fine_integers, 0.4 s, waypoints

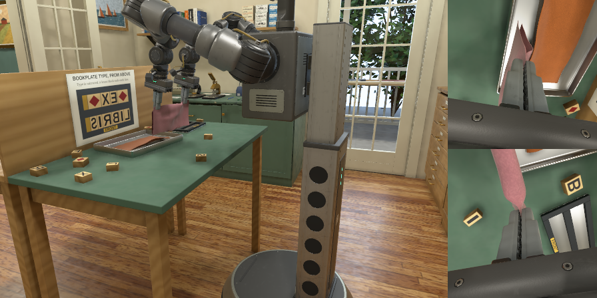R 557 -90 187, 21 -1 -98, 98 -2 21, 2. L 561 100 187, 21 -1 -98, 98 -2 21, 2. Base. Camera -320 1129 384, 46 -84 -28, -88 -48 -1
55714,-8976,18704,21295,20858,2146,186,56125,10027,18716,21362,20819,2143,192,0,0,0

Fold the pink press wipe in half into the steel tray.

55693,-9185,18686,21276,20888,2175,0,56083,9849,18685,21364,20835,2174,0,-3,0,1033
